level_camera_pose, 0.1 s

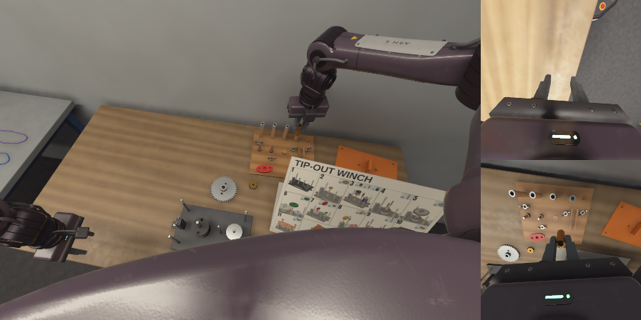R 204 572 459, 1 100 1, 100 -1 2, 17. L -450 653 97, 0 100 0, -9 0 -100, 39. Base. Head -10 60. Camera 1615, 0 87 50, 100 0 0
R551643365501600501600499502017 L388663274500600500491500400039 B500500500 E500500

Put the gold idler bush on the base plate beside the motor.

R539641354501600500599499516000
